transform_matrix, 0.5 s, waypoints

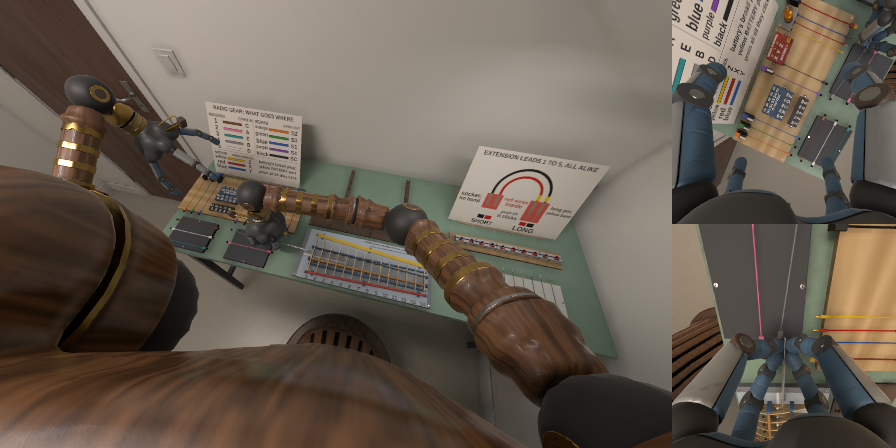R 399 348 866, 0 5 -100, 73 -68 -4, 9, tips 0 -14 177, 15 2 178, 1 15 178, -13 -1 177. L 520 633 1063, 21 -27 -94, -37 -91 18, 195, tips 0 110 179, 110 0 179, 0 -110 179, -110 0 179. Base. Camera 100 23 1635, 48 12 -87, 25 -97 0
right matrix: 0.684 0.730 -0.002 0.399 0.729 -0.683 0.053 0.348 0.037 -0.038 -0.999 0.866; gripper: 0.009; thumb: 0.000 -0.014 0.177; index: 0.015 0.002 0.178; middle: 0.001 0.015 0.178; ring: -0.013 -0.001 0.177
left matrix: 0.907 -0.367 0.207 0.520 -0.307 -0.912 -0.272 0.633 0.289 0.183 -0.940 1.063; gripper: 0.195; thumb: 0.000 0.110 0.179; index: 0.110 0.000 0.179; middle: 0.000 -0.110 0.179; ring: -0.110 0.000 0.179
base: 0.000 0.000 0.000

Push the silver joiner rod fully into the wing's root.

right matrix: 0.671 0.742 0.000 0.386 0.741 -0.670 0.036 0.336 0.027 -0.024 -0.999 0.861; gripper: 0.000; thumb: 0.000 -0.011 0.176; index: 0.013 0.001 0.178; middle: 0.000 0.012 0.177; ring: -0.011 0.001 0.176
